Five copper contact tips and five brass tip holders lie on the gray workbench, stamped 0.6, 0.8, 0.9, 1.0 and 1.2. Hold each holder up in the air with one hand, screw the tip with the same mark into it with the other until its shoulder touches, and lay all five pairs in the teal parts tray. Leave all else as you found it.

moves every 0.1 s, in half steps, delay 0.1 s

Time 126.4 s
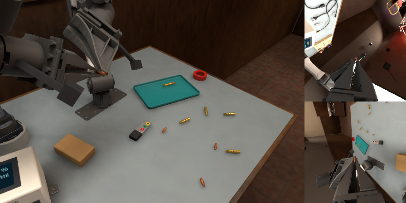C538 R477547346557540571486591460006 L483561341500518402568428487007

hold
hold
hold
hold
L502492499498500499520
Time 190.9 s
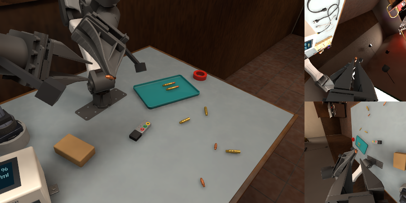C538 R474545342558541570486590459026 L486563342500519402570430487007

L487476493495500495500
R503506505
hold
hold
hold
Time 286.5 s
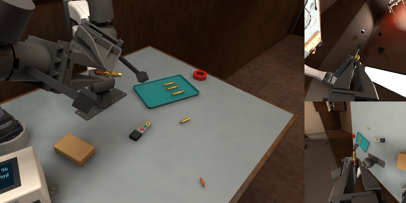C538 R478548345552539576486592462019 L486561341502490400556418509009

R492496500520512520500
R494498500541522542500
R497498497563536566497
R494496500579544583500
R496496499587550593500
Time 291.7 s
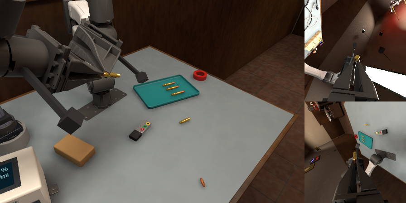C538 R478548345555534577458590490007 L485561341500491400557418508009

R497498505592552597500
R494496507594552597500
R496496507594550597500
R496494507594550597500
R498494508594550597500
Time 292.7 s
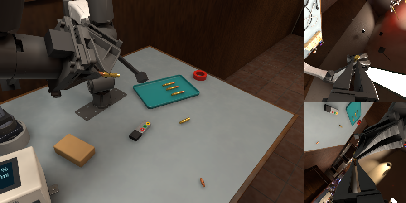C538 R477548345573528562470432566007 L485561341500491400557418508009

R500492506595552595500
R503492505595552595500
R503496505593550593500
R501496504583546584500
R502498501565536567500
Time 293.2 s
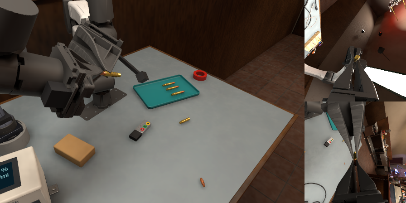C538 R477547346572539557546411503007 L485561341501490400556418509009

R500500500524514525500
R498500499481490478512
R498500501445468442500
R495502505424456420500
R497500505413450407500
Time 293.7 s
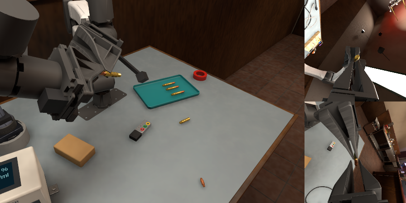C538 R477547346572539557545411504019 L485561341501490400556418509009

R500498500410448402500
R499494502408446401500
R499496504408446401500
R499498504408448401500
R499498502408448401500
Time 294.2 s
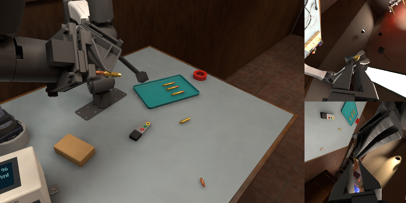C538 R476548346573527563468432566019 L485561341501490400556418509009

R498496499408448401500
R499494498408446401500
R498494499408446401500
R498496499408446401500
R496500499406446401500
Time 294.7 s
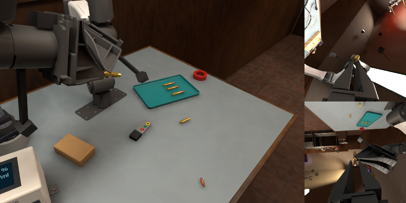C538 R477548346564524573423525559019 L485561341501490400556418509009

R499500498408448403500
R499500498408448403500
R498498499409448406500
R496500499417452414500
R494500500432460428500
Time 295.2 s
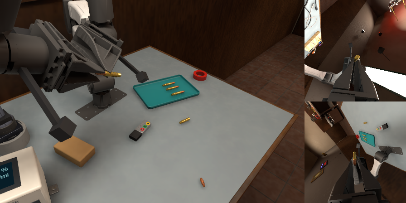C538 R477548345556534576459591489019 L485561341501490400556418509009

R493500504456474455500
R495500505479486478500
hold
hold
hold
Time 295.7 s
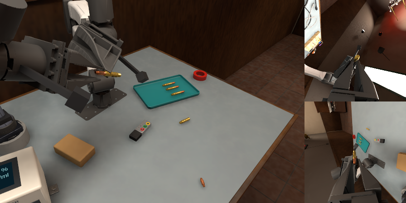C538 R477547345554538575488592462019 L485561341501490400556418509009

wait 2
R496500499519510522488
R496498501540522544500
R497496503563536568500
R500496500579546585497
R500494500589552594500
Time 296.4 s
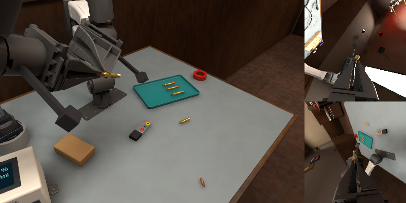C538 R477547345555534577459591490007 L485561341501491400557418508009

R498494506592552597500
R498494506594552599500
R500494506594550597500
R500494506594550597500
R500494506594550597500
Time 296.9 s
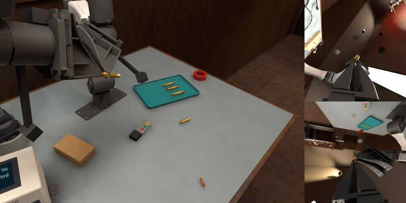C538 R477547345564525572424525560007 L485561341501491400557418508009

R500494506595550595500
R501494504595550595500
R503494505595550595500
R503494505595550595500
R503494505593550595500
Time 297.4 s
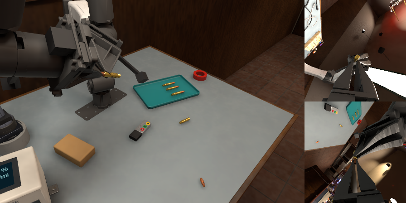C538 R478547345573528562469432567007 L485561341501491400557418508009

R501494504595552595500
R501496504595552595500
R501498504593552593500
R499498502583546584500
R501500498567536567500
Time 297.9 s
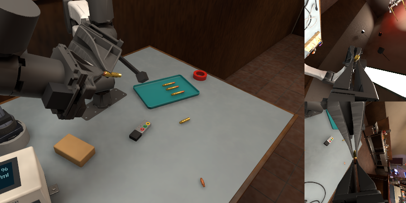C538 R478547345572540556546411504007 L486561341502491400557418509009

R502498501527512524500
R501498504483488479513
R500496506445468440500
R500496506424456418500
R503494503413450407500
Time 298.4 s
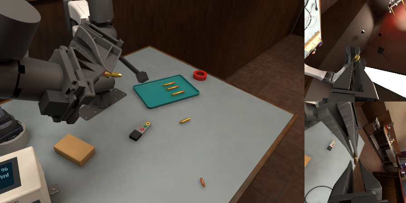C538 R478547345572539557545411504020 L486561341502491400557418509009

R503496503408448403500
R503496503408446403500
R501496504408446401500
R501496504408446401500
R501496504408446401500
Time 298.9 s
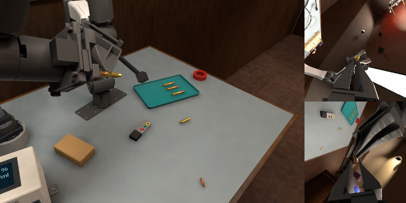C538 R478547345572528563468433567020 L486561341502491400557418508009

R499494504408446401500
R497492503408446401500
R495490503409446399500
R494492500411446400500
R494498498408446401500
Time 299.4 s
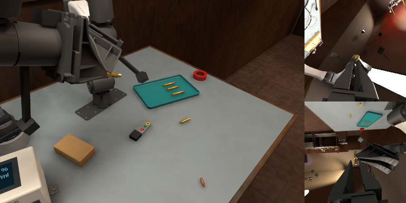C538 R478547346564525573423525559020 L486561341502491400557418508009

R496502499408446403500
R496504501408446403500
R496504501409448406500
R496504499419454415500
R496502499432460428500
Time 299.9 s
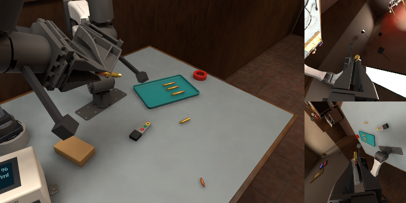C538 R478547345555534576459591489020 L486561341502491400557418508009

R495502503456474455500
R495500503477486477500
hold
hold
hold
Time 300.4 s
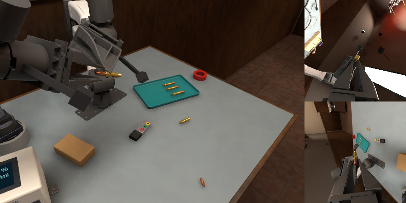C538 R478547346553539575488592462020 L485561341502491400557418508009

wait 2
R498500499519512522487
R498500499540524544500
R499498498565538569500
R498496499581546584497
R499496504589550594500
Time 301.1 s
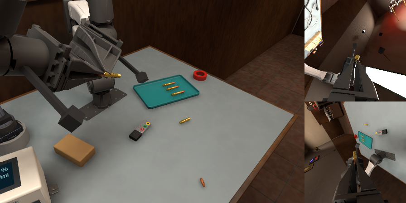C538 R478548345555534576458590489007 L485561341501491400557418508009

R499494504592552597500
R498494506594552597500
R498494506594552597500
R500494506593552595500
R501492504593550595500
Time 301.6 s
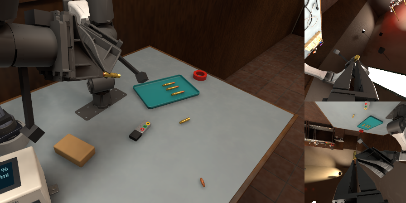C538 R478548345564525572424524560007 L485561341501491400557418508009

R501492504595552595500
R503492505595552595500
R503492505595552595500
R503492505593552593500
R503492503593552593500
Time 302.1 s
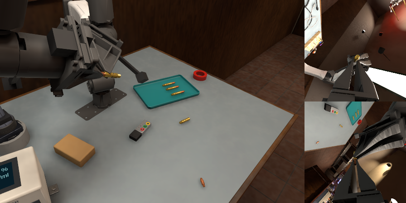C538 R478548345573528562470432567007 L485561341501491400557418508009

R503496503593552593500
R503498503595552595500
R503500503593550593500
R501500502583546584500
R501502502565536567500
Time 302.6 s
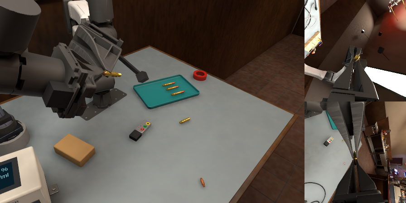C538 R478547345572540556546411503007 L486561341502490400556418509009

R503500497524514525500
R502500499482490481513
R501498504445470442500
R501498504424456418500
R504496501413450407500
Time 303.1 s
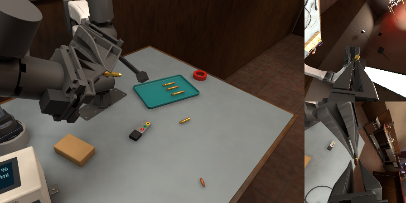C538 R478548345572540556546411504020 L486561341502490400556418509009

R501496504408446403500
R501496502408448401500
R501498504408446401500
R501496504408446403500
R499494504408446401500
